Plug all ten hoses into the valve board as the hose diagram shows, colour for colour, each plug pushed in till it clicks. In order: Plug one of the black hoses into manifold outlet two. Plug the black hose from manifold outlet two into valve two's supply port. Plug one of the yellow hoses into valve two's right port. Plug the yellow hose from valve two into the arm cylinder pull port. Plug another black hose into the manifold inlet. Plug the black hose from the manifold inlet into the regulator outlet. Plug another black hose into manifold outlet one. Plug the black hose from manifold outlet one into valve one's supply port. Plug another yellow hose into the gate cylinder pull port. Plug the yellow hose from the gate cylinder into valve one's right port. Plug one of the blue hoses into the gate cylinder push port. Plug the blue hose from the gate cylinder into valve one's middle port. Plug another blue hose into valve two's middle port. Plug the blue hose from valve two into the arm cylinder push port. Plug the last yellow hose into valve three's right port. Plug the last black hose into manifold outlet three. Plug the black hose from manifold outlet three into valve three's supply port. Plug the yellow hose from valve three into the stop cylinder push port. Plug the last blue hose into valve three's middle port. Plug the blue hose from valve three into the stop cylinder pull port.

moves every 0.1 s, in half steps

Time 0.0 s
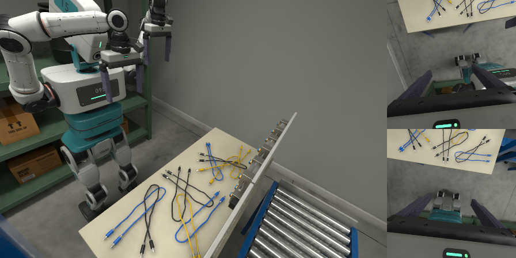C536 R442590414500600500438500421128e371541395 L463575487500600500438500421128e439544548

hold
hold
R503502505503502499500
R506506513508502496500
R512508523514504496500
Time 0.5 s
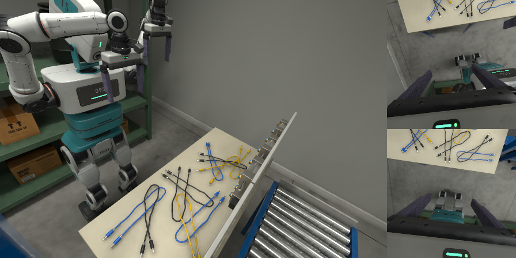C536 R443591416502600504438504422128e371541394 L463575487500600500438500421128e439544548

R515510532520506496500
R520510542525510493500
R522508551530512493500
R523504558536516493500
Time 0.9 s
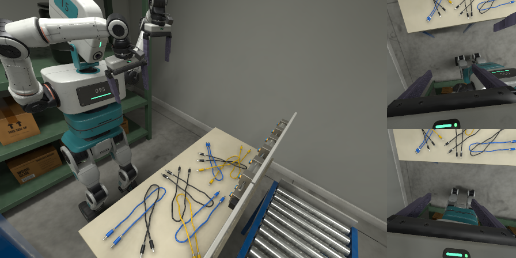C536 R447593426507597523432522430128e372543389 L463575487500600500438500421128e439544548

R525496565542520493500
R527488572550522495500
R526476576555526499500
R527462574560530502500
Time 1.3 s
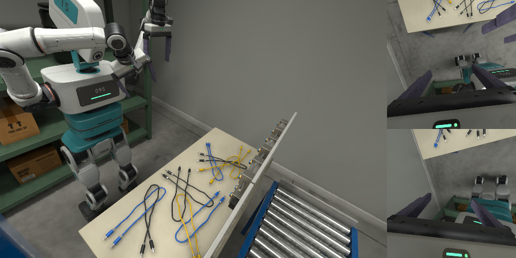C536 R453589442517581556422546457128e372547381 L463575487500600500438500421128e439544548

R528446570565534506500
R529432560570538512500e493538443
R530420545576540518500
R531410527581542524500
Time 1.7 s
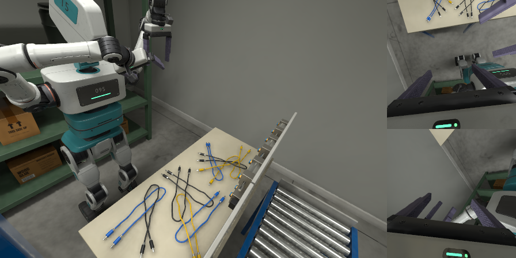C536 R460574454531545584411545509128e371554370 L463575487500600500438500421128e439543549

R534402505585544531500
R538402479586542538500e486554445
R542412453588542545500e486560445
R545426426591540550500
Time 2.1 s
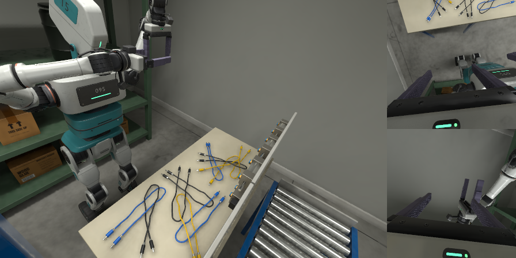C536 R468553447553501585415494553128e367565358 L463575487500600500438500421128e439544549

R543444405594540553500
R542468388593538557500
R540498374592536559500
R535528364592536561500
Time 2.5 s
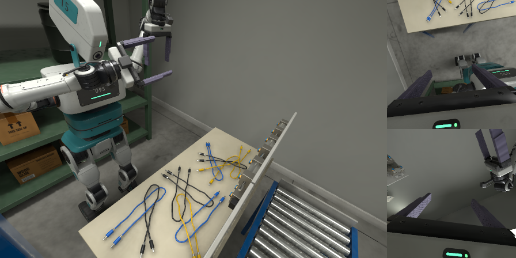C536 R478549421580480557451424542128e360578349 L463575487500600500438500421128e439543549

R524556359589538562500
R513580353586540559500
R500602349578544557500
R485618344570548556500e446542485
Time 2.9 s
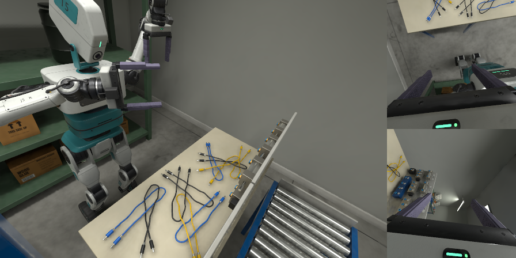C536 R479568389598497519498400491128e351591343 L463575487500600500438500421128e439544549

R465628342562550556500e444536491
R444634341552550554500e443534494
R423632345543550556500e442530496
R401628355537546556500e445524501
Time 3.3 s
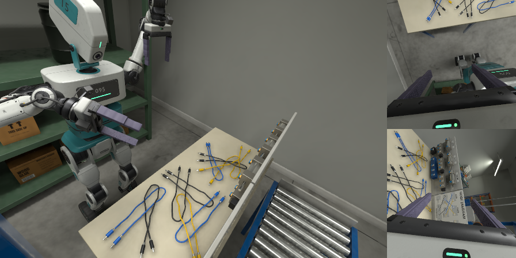C536 R465597354592537488526418449128e338599341 L463575487500600500438500421128e439544548

R385620369530540556500
R370608389527532555500
R360592411527524553500
R359578434527516548500
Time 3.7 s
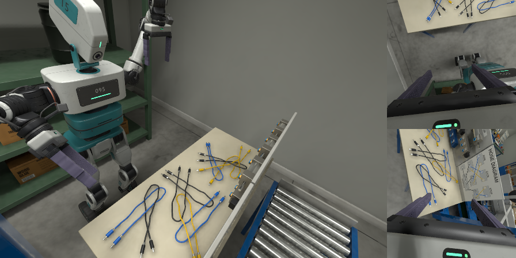C536 R436620332567573483540446426128e324602343 L463575487500600500438500421128e439544548

R360562457526508542500
R367548476528504536500
R377534490528498532500
R389522500526494525500
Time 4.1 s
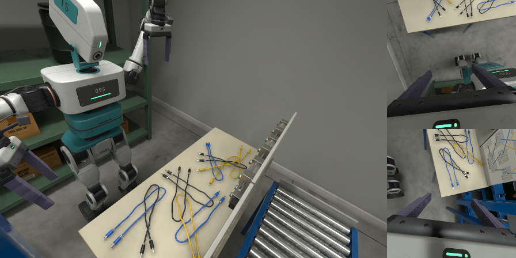C536 R408630328545589500550474417128e313604346 L463575487500600500438500421128e439544548

R401514508526492519500
R414506512522492516500
R429502513519492512500
R441498513517492507500
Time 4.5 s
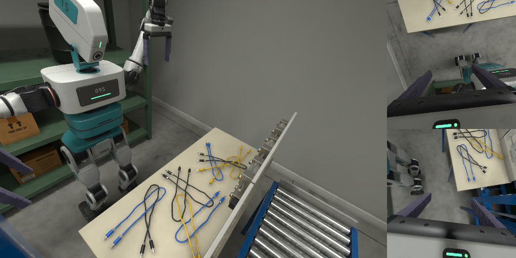C536 R389632331536592517556494418128e307605349 L463575487500600500438500421128e439544548

R455496511513492504500
R466496508509494505500
R479498506505496504500
hold
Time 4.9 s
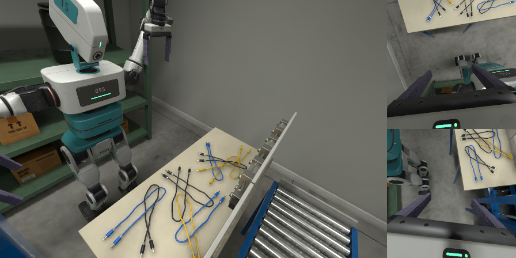C536 R383631333533591524560500420128e304606351 L463575487500600500438500421128e439544548

R497500501
hold
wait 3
L499502497497500501500
L498504493495500503500
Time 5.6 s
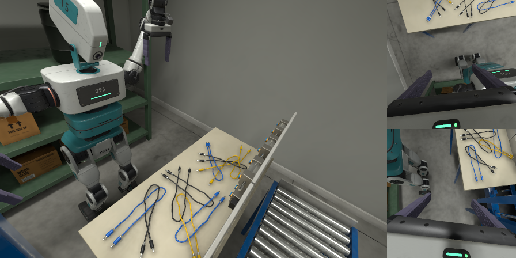C536 R383631333533591524559500420128e304606351 L462575487500600499438499421128e439544549

L496504486490498505500
L493504481485498508500e498506512
L493506477480498508500e495508515
L491506470478496510500e500512519
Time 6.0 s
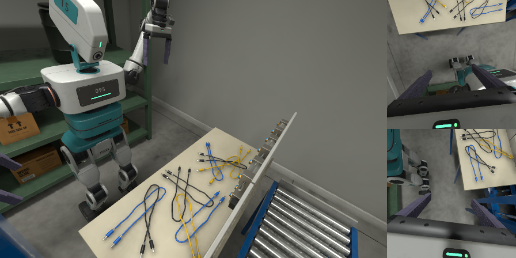C536 R383631333533591524560500420128e304606351 L461576483495599489440488421128e439545551

L488504465472496514500e503514522
L486498458467494517500e502516526
L483492455465492518500e502520528
L482486450462490521500e504524528
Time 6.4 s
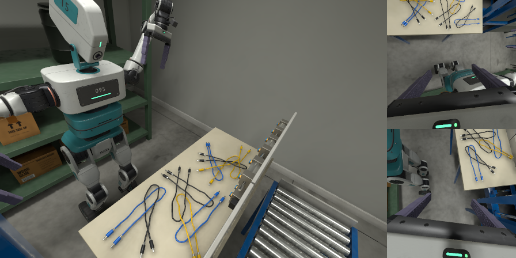C536 R383631333533591524560500420128e304606351 L458576474484593466446463424128e440549556

L484478446458490526500e505526531
L486466445454488532500e506528533
L490454444453484535500e508532534
L494442448450480539500e508538534
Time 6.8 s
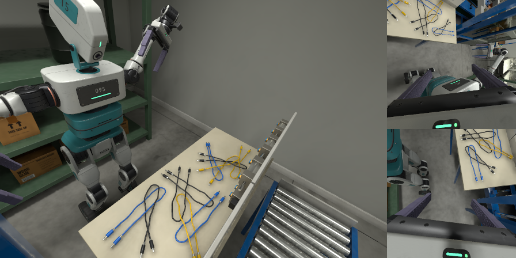C536 R383631333533591524560500420128e304606351 L455569461470570435466429439128e441555563

L503432453449478542500e507542536
L515422459449478547500e511542533
L529416467449476553500e513544531
L545414477451474560500e515550532
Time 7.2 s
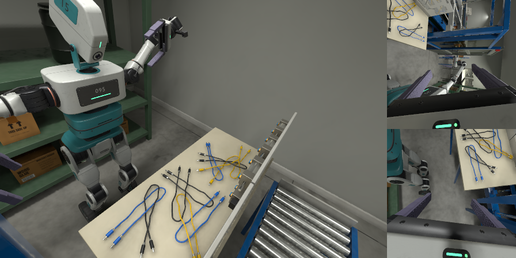C536 R383631333533591524559500420128e304606351 L458552452466527410505405469128e443564570

L562416488451472566500e517552531
L582428499456472572500e519554527
L599448506461472576500e520556523
L613472509466472581500e522556517
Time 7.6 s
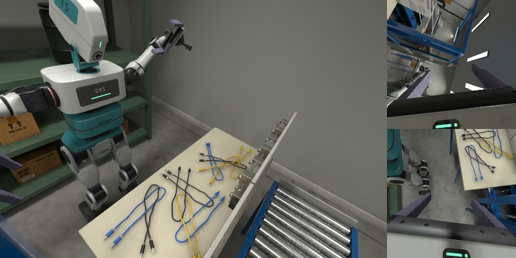C536 R383631333533591524559500420128e304606351 L476537451485481403558419507128e447575576

L621502509473474586500e525556514
L622538505480476590500e528558511
L614576499487480593500e530556503
L596606489494484599500
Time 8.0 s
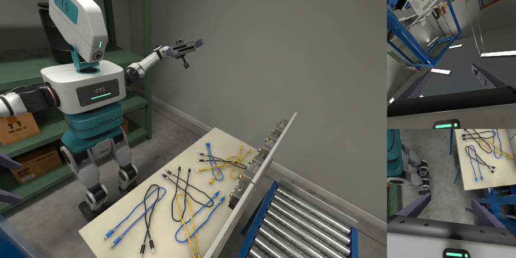C536 R383631333533591524560500420128e304606351 L502544453522467408592476530128e453588578

L566604485492496611500
L526558490478510615500e530548493
L497506497465518609500e528546492
L480480498463522604500
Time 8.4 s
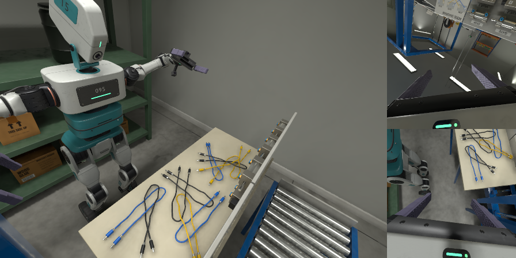C536 R383631333533591524559500420128e304606351 L509557450538479410579558520128e460599577

L470476497464526600500e525528487
L458478493467528597500e526528483
L449482488472532594500
L442490486479532592500
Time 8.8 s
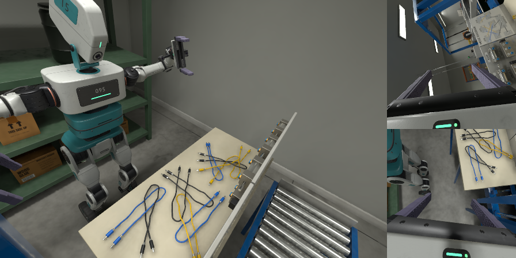C536 R383631333533591524559500420128e304606351 L501553449532484407517598489128e466604573

L454512485489528593500e526514479
L499562491511512585500e521510481
L549608503533496567500e515506486
Re504506499 L570636516544490552500e512506489
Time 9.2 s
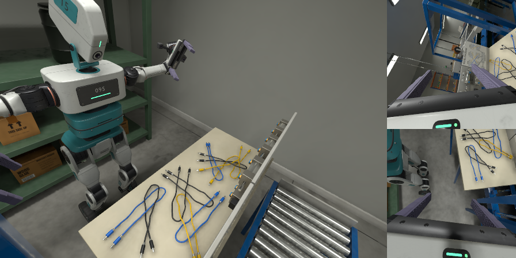C536 R383631333533591524559500420128e304605351 L500565447528508404455589495128e470606570

L562640528547488544500e509504490
L546632540546490540500e510504488
Re500500500 L532626546544492539500e509500492
Re500504500 L517616552543494537500e509500492
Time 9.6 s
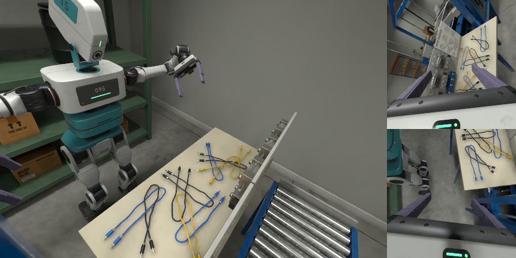C536 R383631333533591524559500420128e304606351 L510595455524548416428567518128e472607568

Re500504500 L507604557542494534500e509500490
L498592558538496533500e509502490
L492580558536498531500
L486568556533498527500
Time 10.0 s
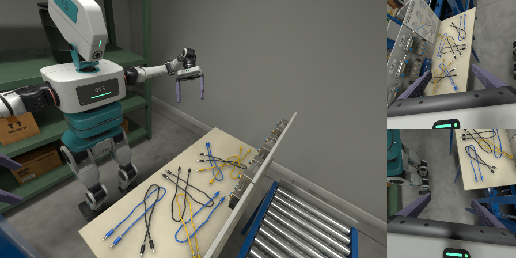C536 R383631333533591524559500420128e304606350 L510615468510574434413539531128e473607567

L483558553529498526500
L484548551528500524500
L485538546525502521500
L485530541521500519500
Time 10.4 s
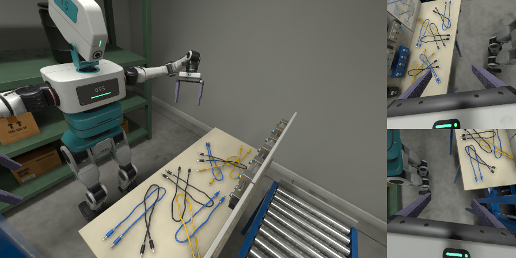C536 R383631333533591524559500420128e304606350 L507626479495587451408516537128e475608565

L484524537518500516500
L486518529513502511500
L491514522510502507500
L493510517508500507500
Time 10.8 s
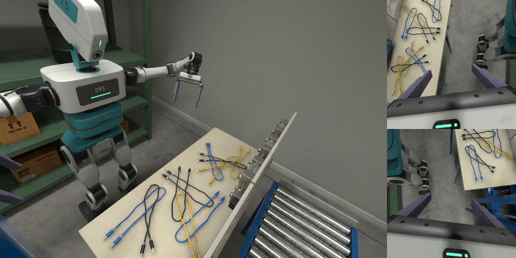C536 R383631333533591524559500420128e304606350 L504631486486591460408503538128e475608565

L495504509
L499500504501500503500
L499500502502500501500
hold
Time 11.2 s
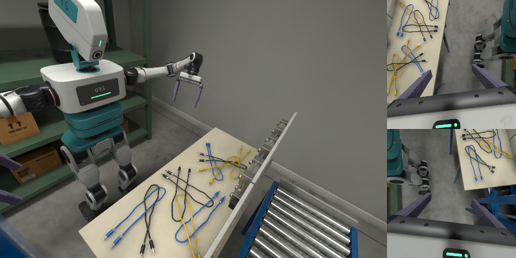C536 R383631333533591524559500420128e304606350 L503631487484591462408500538128e475609564

hold
hold
B501500503
B502500509
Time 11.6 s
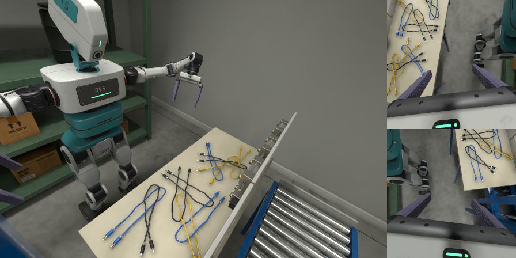C536 R384631333533591524560500420128e305606350 L503631488485591462407500538128e475609564

B504500518
L502500501 B506500526
R503500499 B508500533
B509500540
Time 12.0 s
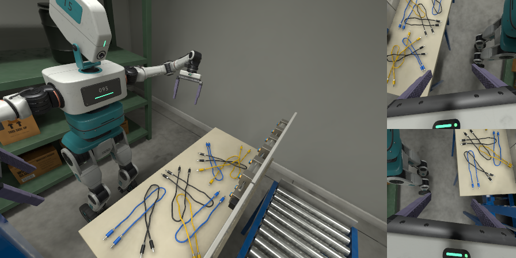C536 R398631333530591527567500425128e316606344 L504631497488591461404500529128e470609570

R502500501 L499500502 B511501548
B512501554
B514501559
R502500501 B515501564
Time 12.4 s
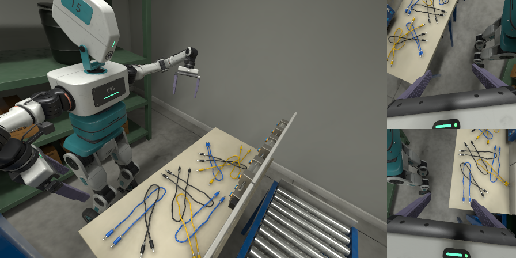C536 R427631337525591532579500438128e343606334 L502631517495591460401500512128e457609583

B516501569
B516501574
L499500502 B517501577
L499500502 B518501579
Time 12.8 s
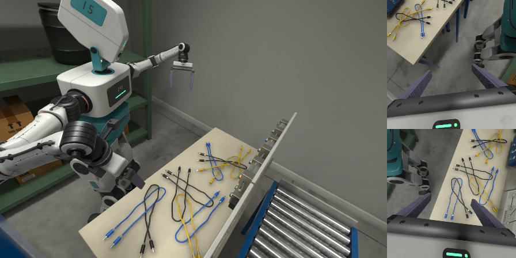C536 R463631349517591537591500458128e381606328 L495631542505591460401500489128e437609596

B519501580
B519502581
B519502581
B518501581
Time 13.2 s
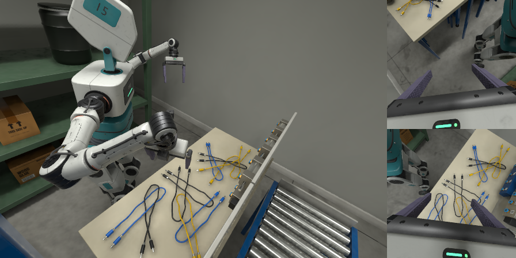C536 R498631372507591540598500482128e424606331 L481631567514591462406500465128e411609604

B518501580
B518501577
B517501574
B516501570
